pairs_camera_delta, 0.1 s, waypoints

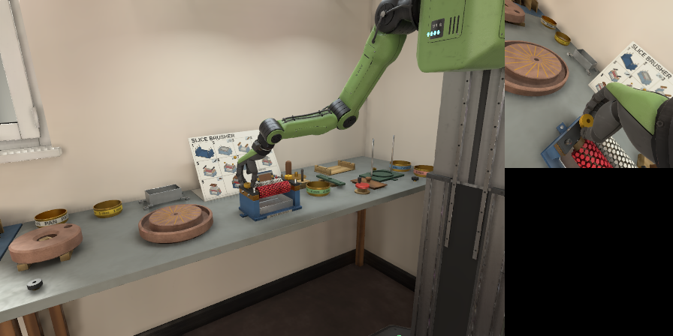R -15 57 1053, 5 97 24, -75 -12 65, 23, tips 14 29 124, 24 67 125, 6 67 125, -10 41 60. Base. Camera 438, -5 -97 -25

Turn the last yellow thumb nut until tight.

position x=-2 y=+0 z=+0 rotation rx=-3.9 ry=+47.7 rz=+8.2 grip=-14 thumb thumb_x=+4 thumb_y=+17 thumb_z=-5 index index_x=-1 index_y=-7 index_z=-2 middle middle_x=+0 middle_y=-5 middle_z=-2 ring ring_x=+0 ring_y=+2 ring_z=-4 | base forward=+0 left=+0 turn_left=+0.0
